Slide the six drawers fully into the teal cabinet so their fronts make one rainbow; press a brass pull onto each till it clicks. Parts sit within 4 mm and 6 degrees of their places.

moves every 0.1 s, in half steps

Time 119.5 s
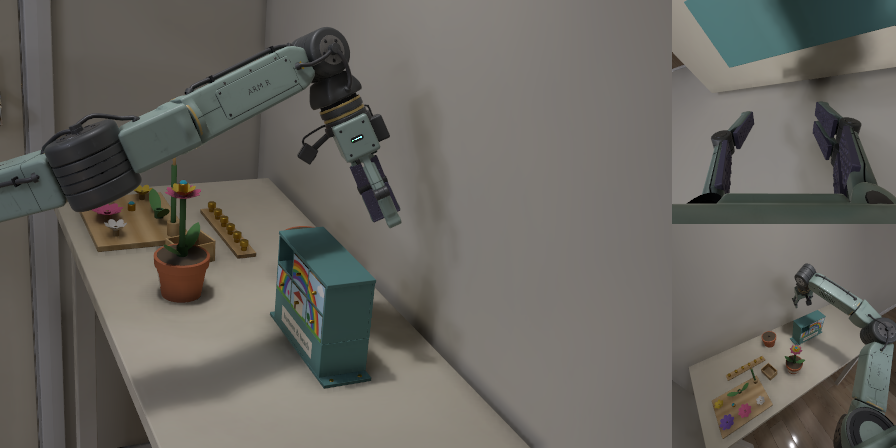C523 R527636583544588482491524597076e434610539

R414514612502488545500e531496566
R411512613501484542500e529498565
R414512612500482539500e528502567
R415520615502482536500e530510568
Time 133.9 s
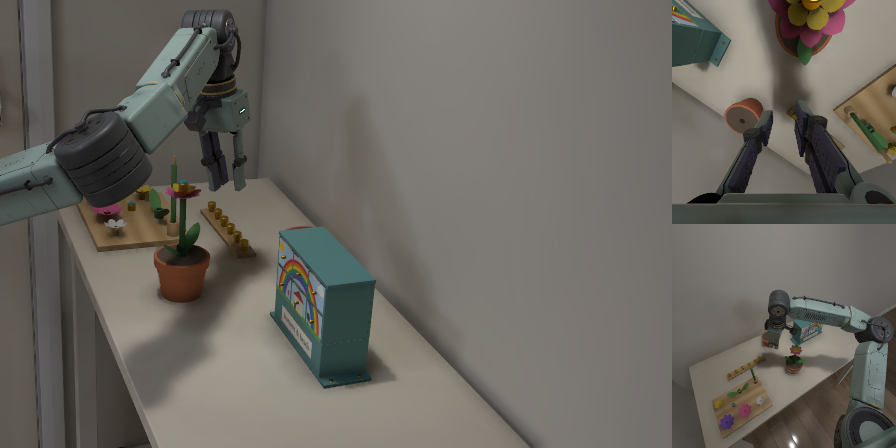C523 R467647631515599506413510549028e436610542

R493538547508568509500e528516539
R493536547507566508500e529518542
R494536550507568508500e521504544
R493534552507568508500e521508544
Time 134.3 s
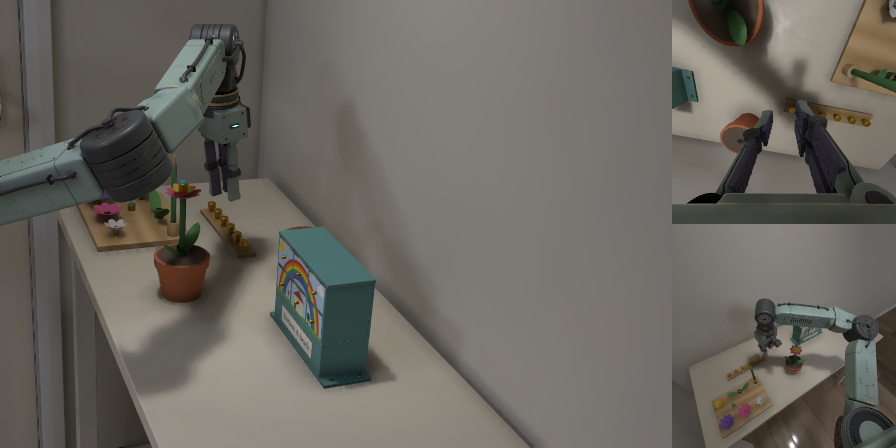C523 R466655642511599504447502585028e441611551

R490532550505566507500e527524546
R491532551505566507500e521514547
R492532553505568507500e513498549
R489528554503568506500e510498550
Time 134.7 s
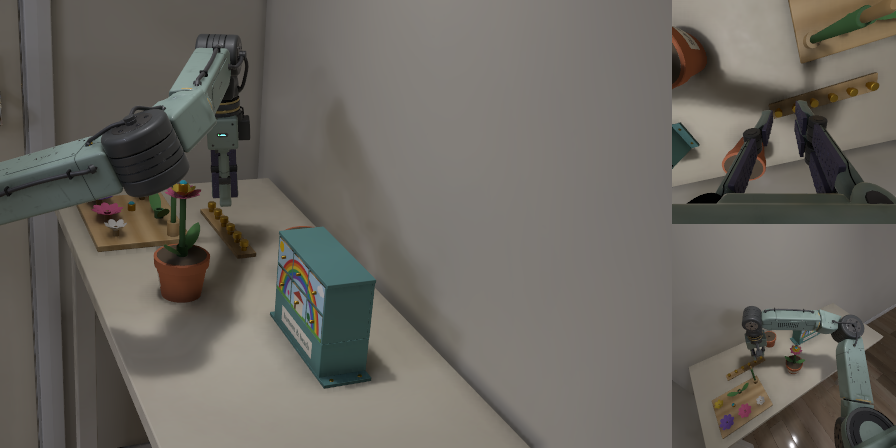C523 R464662653507600503494498600028e445614561

R489528554503568506500e519520555
R488526556503566506500e519524555
R487524557501568505500e511510557
R485522565501566505500e504498565
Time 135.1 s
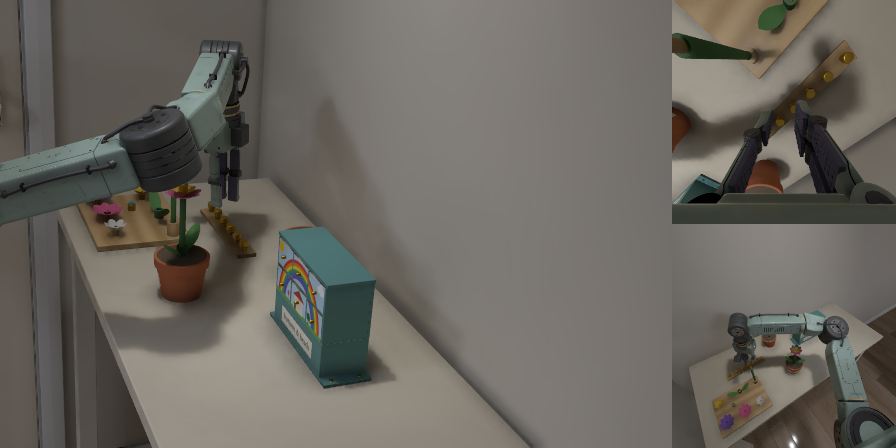C523 R461667664504600501538498593028e448617574

R483518573500562504500e500496572
R478516586500556504500e496496586
R475514592500544504500
R476514585501528503500
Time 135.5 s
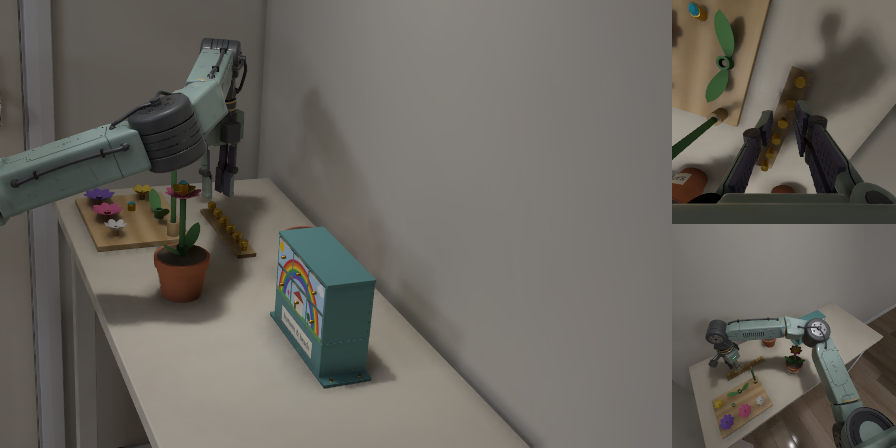C523 R456671684499600500573501568028e448616592

R480514570500512500500
R488516544501504498500
R493516524
hold
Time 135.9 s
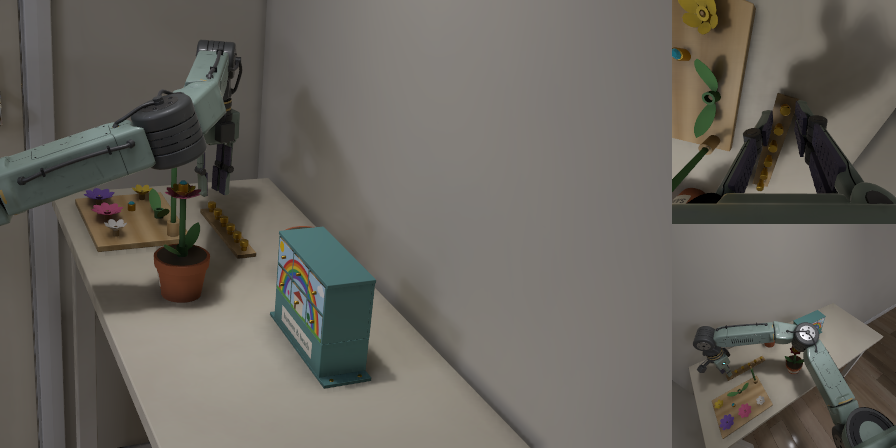C523 R454674693500600500576501565028e446619603

R502502501
R500500500
hold
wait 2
R500508500
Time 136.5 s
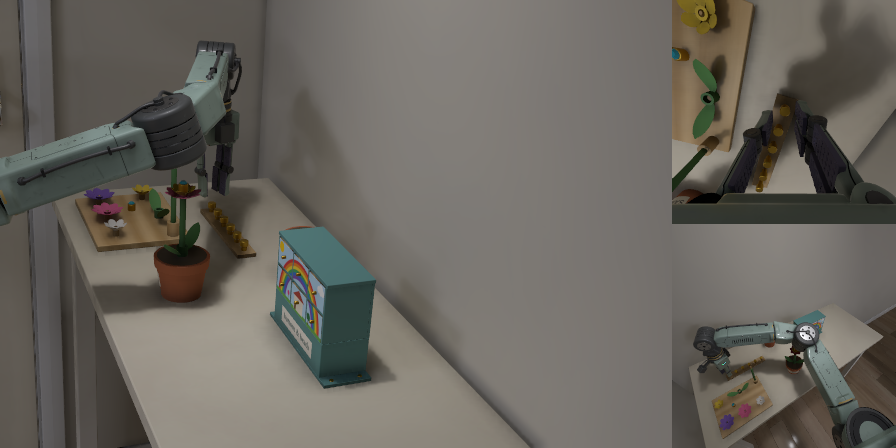C523 R454674693500600500575500566028e447619603

R500518500e501502498
R503526499e502504497
R503528499
R500524500
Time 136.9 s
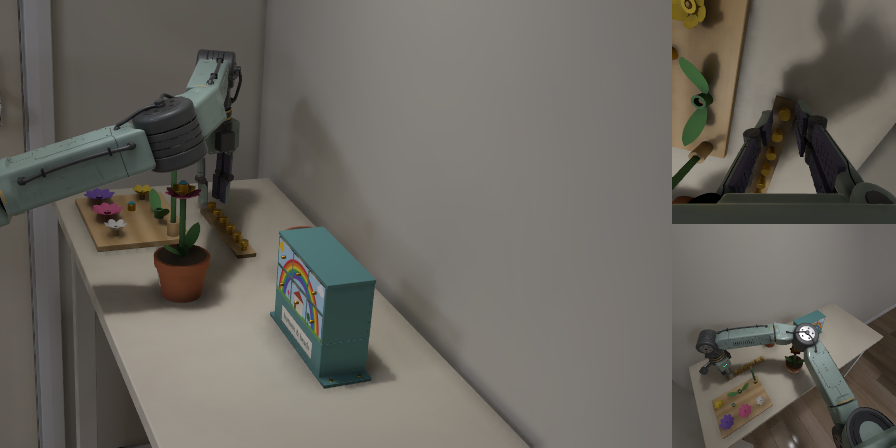C523 R454679692500600500575500566028e447621602

R500518500500500500472
R500508500
R500504500
hold
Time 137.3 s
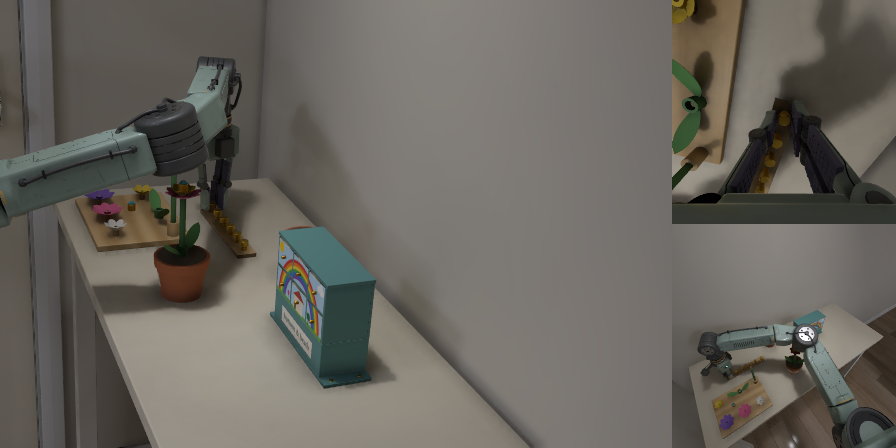C523 R454682693500600500575500566015e448622602

hold
hold
hold
R498488499
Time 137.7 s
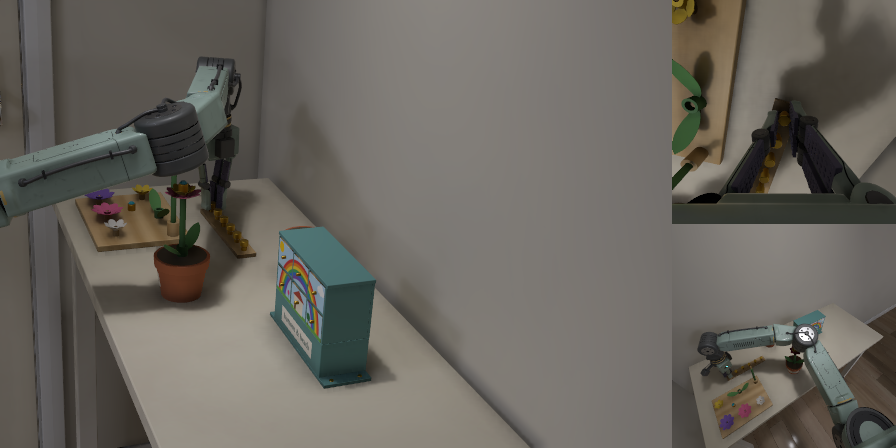C523 R454682693500600500575500566014e448622602

R499474497
R505458487
R513448470
R524446442e501472447
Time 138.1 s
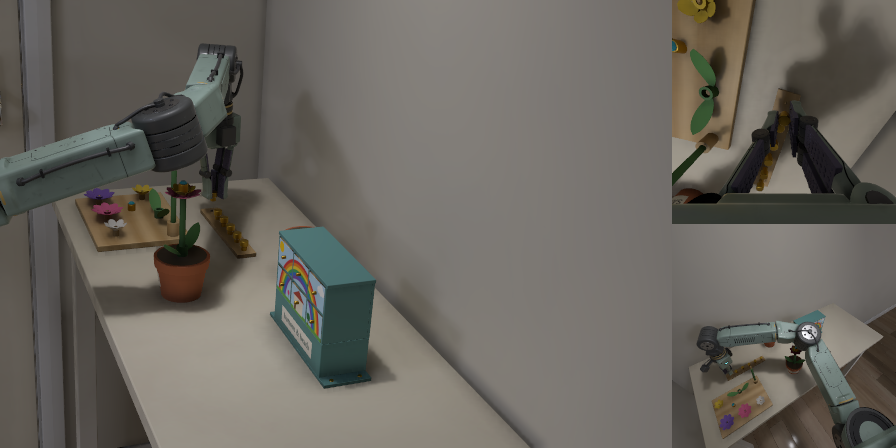C523 R455673689500600500575500566014e447619599

R535448416e500468424
R541450401e499472409
R542452400500502500500e495476409
R543456398501508494500e498498404
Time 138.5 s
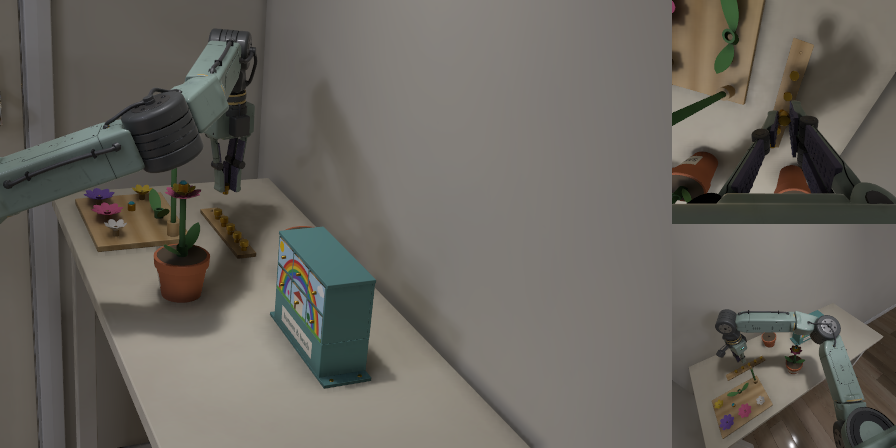C523 R462664673500600501576499565014e447613581

R544456396505516487500e494504399
R540460403510522483500
R538462402513528478500
R534466406515532474500e473510392
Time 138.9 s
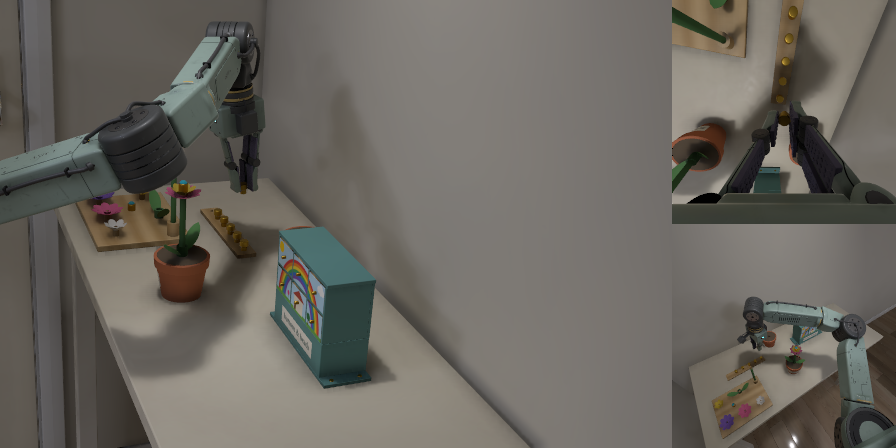C523 R472654648514599507584484552014e443612558

R530470409518534473500e469522394
R527474409522534474500e457518392
R524474407524532475500e444516389
R519478407526532476500e438524392
